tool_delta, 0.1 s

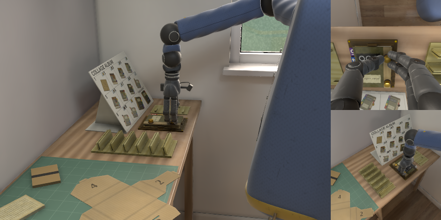R 20 607 1528, 0 100 1, -25 1 -97, 7, tips 0 -15 176, 15 14 178, -15 15 177. Base. Camera 654, -1 35 94, 100 2 0

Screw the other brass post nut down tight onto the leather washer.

R502501501500499548493t500514494i500490496m500491497
